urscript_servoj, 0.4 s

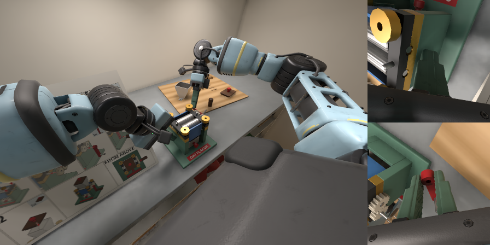R joints 128 65 -94 84 -56 98 -10, 485 -375 73, -25 46 -85, 46 -72 -52, 17. L joints 133 1 -97 94 105 -48 86, 407 -196 76, -5 -57 -82, 6 82 -57, 0. Torso joints 361. Base. Head -42 44. Camera 191 -54 386, 54 -48 -69, -67 -75 0
servoj([2.2273, 1.1408, -1.6347, 1.4704, -0.9749, 1.7054, -0.1755]) # right
rq_move(216) # right
servoj([2.3211, 0.0164, -1.6938, 1.6475, 1.8259, -0.8331, 1.5063]) # left
rq_move(255) # left
set_torso([0.361])
set_base([0.000, 0.000, 0.0000])
set_head([-0.7297, 0.7671])

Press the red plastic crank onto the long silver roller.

servoj([2.0935, 1.3948, -1.4999, 1.6630, -0.7454, 1.5203, -0.7521]) # right
rq_move(255) # right
servoj([2.3195, 0.0129, -1.6937, 1.6446, 1.8238, -0.8284, 1.5067]) # left
set_base([0.000, 0.000, 0.0002])
